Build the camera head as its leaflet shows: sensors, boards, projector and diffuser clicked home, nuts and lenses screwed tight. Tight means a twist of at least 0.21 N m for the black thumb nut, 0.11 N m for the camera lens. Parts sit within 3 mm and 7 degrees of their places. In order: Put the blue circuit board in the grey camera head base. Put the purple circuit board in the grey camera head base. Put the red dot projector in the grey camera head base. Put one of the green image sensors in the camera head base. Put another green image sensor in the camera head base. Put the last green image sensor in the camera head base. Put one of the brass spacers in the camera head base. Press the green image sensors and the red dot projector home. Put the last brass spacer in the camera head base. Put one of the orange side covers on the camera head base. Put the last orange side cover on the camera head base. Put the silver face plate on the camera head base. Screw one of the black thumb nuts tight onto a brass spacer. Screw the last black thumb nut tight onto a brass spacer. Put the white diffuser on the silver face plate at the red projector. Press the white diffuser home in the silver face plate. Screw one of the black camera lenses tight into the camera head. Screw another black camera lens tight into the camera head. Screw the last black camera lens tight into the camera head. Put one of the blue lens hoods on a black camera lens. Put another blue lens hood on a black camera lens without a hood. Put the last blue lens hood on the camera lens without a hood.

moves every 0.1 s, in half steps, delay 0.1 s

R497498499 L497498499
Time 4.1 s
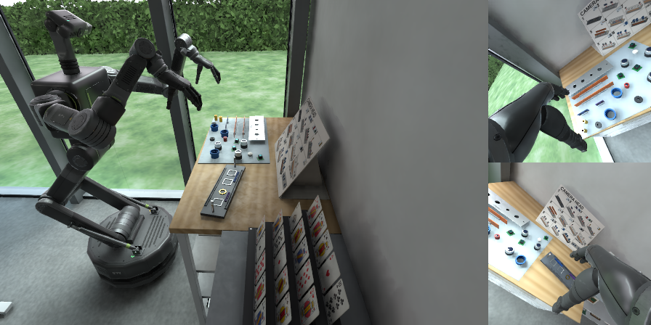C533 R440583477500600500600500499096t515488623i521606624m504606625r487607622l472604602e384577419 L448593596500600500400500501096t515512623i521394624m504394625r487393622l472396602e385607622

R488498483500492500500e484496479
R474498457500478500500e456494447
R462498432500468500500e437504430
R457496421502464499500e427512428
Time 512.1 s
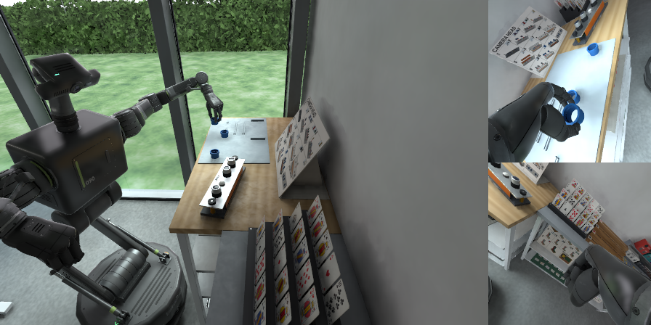C533 R397620338500600500600500499000t521544580i517548625m506543574r490540566l478539559e309602305 L456638571500600500435500576038t515481624i524428625m506427625r490458557l478458551e374612568

L532482391
L532484391
L531482389
L529482390
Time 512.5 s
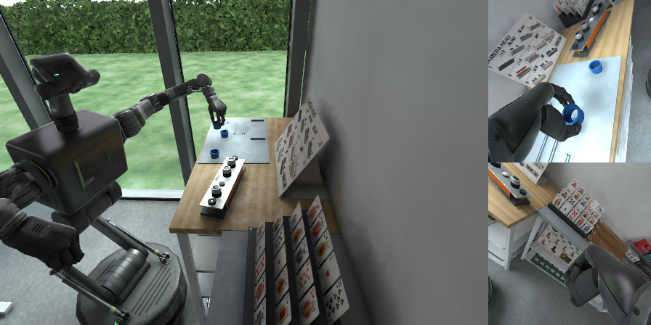C533 R397620338500600500600500499000t521544580i517548625m506543574r490540566l478539559e309602305 L461635550499600500435499576038t515481624i524428625m506427625r490458556l478458551e376611568

L531482389
L530484392
L530484392
L530484392498500501500
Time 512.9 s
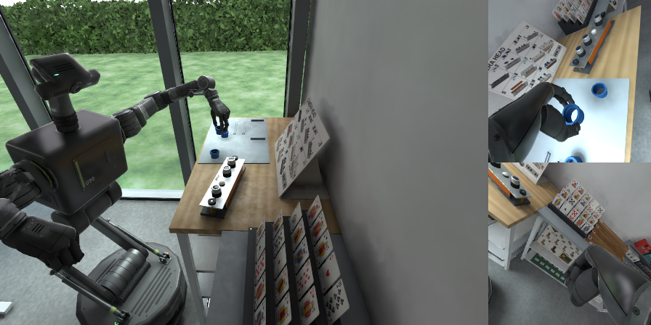C533 R397620338500600500600500499000t521544580i517548625m506543574r490540566l478539559e309602305 L467632528499600500435499576038t515481624i524428625m506427625r490458556l478458551e384608568

L532482391
L530482392
L530482392
L530484392
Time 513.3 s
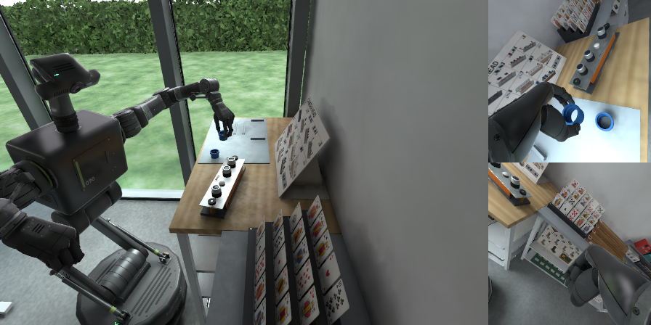C533 R397620338500600500600500499000t521544580i517548625m506543574r490540566l478539559e309602305 L473629506498600499435499576038t515481624i524428625m506427625r490458556l478458551e398604566

L529484395
L528484393498500501500
L528490393e583476460
L529500395e579474457
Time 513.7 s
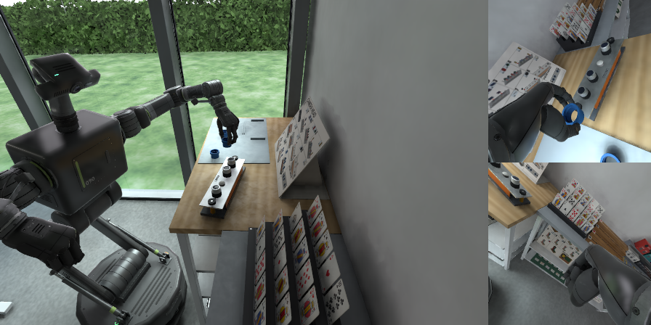C533 R398620338500600500600500499000t521544580i517548625m506543574r490540566l478539559e309602305 L478626484497600499435499576038t515481624i524428625m506427625r490458556l478458551e415600559

L524512412500500500500e563478460
L518520433
L509514463
hold
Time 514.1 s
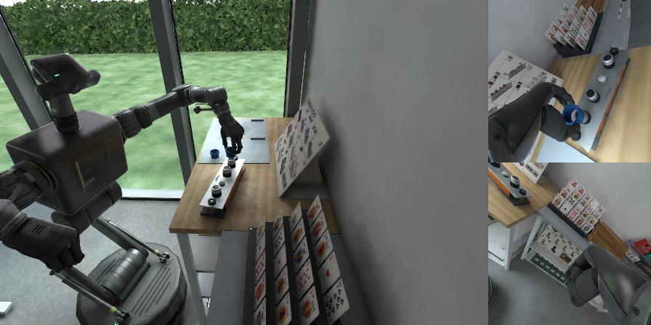C533 R398620338500600500600500499000t521544580i517548625m506543574r490540566l478539559e309603305 L482629470497600499435498576038t515481624i524428625m506427625r490458556l478458551e425597552

hold
hold
hold
hold
hold
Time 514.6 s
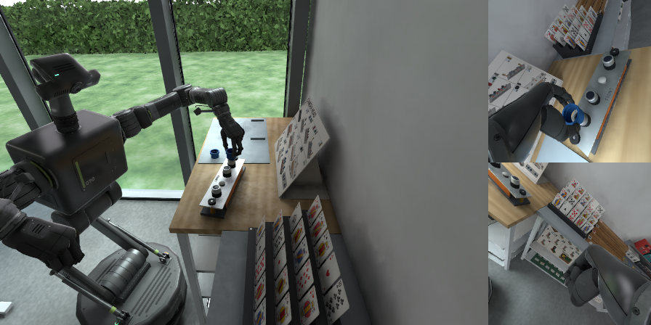C533 R398620338500600500600500499000t521544580i517548625m506543574r490540566l478539559e309602305 L482629470497600499435499576038t515481624i524428625m506427625r490458556l478458551e425597552

L499500503
L497500503
hold
hold
hold
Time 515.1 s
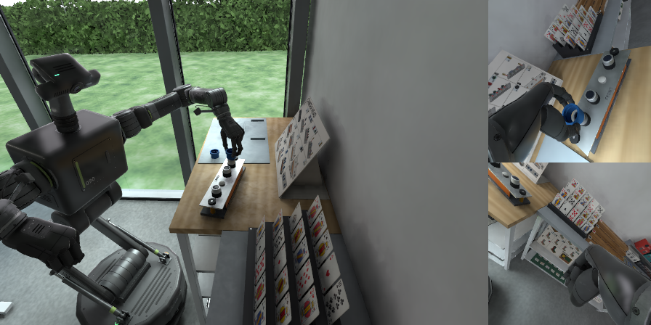C533 R398620338500600500600500499000t521544580i517548625m506543574r490540566l478539559e309602305 L482630470497600499435499576038t515481624i524428625m506427625r490458556l478458551e424597552

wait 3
L500502500
L500506500
L500508500
L500508500
L500508500
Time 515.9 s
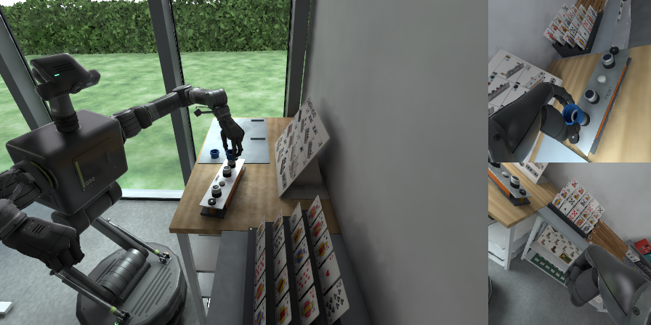C533 R398620338500600500600500499000t521544580i517548625m506543574r490540566l478539559e309602305 L482631470497600499435499576038t515481624i524428625m506427625r490458556l478458551e424597552

L498506501
L498506501
L500508500
hold
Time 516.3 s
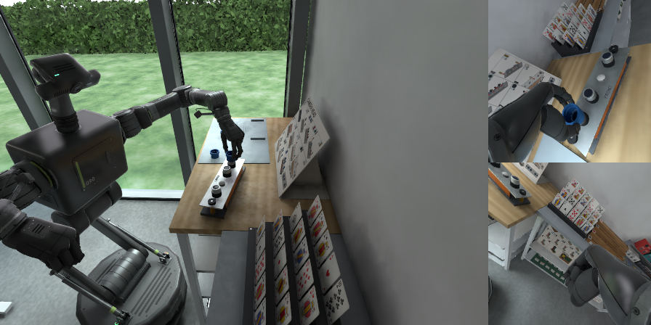C533 R398620338500600500600500499000t521544580i517548625m506543574r490540566l478539559e309602305 L482633470497600499435499576038t515481624i524428625m506427625r490458556l478458551e424598552

hold
L500498500499500498500
hold
hold
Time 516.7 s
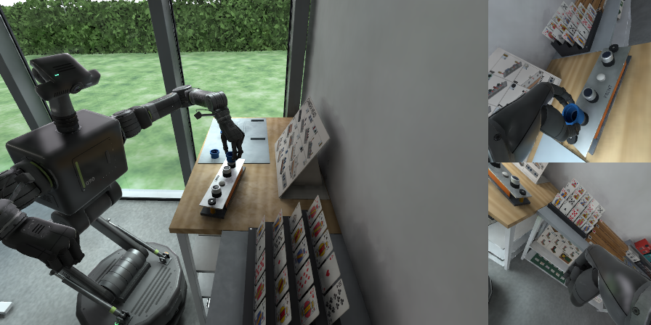C533 R398620338500600500600500499000t521544580i517548625m506543574r490540566l478539559e309602305 L482633470498600499435499576038t515481624i524429625m506428625r490458556l478458551e424598553

L500504500
L500510500
L499516498
L500516500
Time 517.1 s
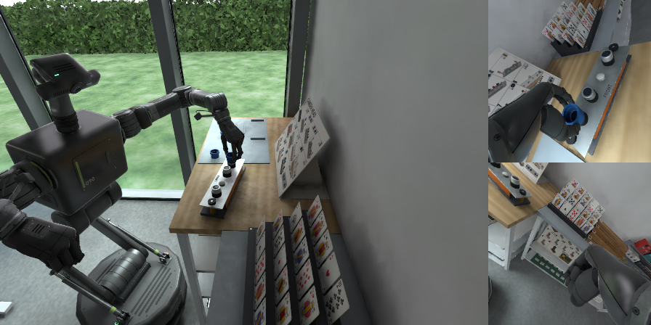C533 R398620338500600500600500499000t521544580i517548625m506543574r490540566l478539559e309602305 L482635470498600499435499576038t515481624i524429625m506428625r490458556l478458551e424599553

L500512500
L500504500
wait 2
L500500500t500489498i499505499m500505499
L500498500t500499500i500500501m500501500
Lt500501500i500499500m500499500
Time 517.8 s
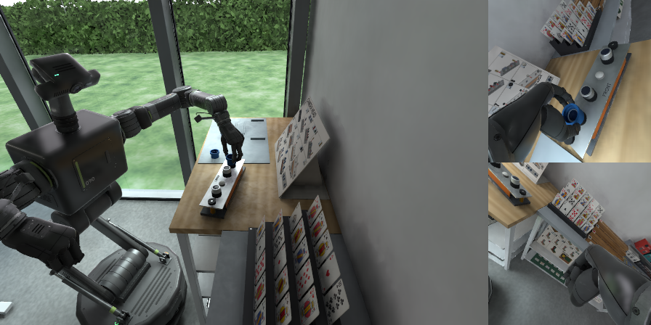C533 R398620338500600500600500499000t521544580i517548625m506543574r490540566l478539559e309602305 L482636470498600499435500576040t515483624i524428626m506427625r490458556l478458551e424599553

L500494500t500501500i500498500m500498500
L499474503t500501500m500498500
L500450509t500502500i500497500m500497500
L495448537t500508500i500491500m500492500r500500503l500501503
L488460569t500507500i500490500m500491500r500501504
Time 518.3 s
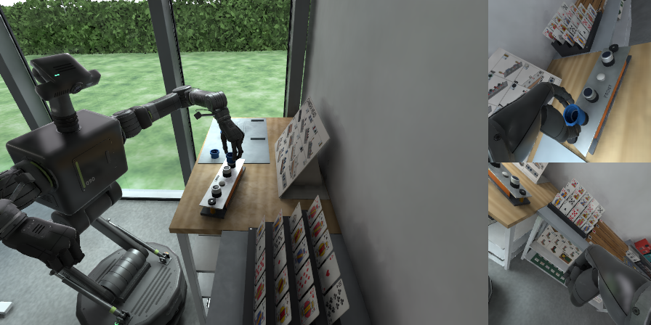C533 R398620338500600500600500499000t521544580i517548625m506543574r490540566l478539559e309602305 L482630471498600499435500576046t515485624i524425626m506424625r490458556l478458551e423598554

L482476596r500502507l501502506
L481488608l501501503
L483502611r500500503
L484514609502500499500r500500502l500500502
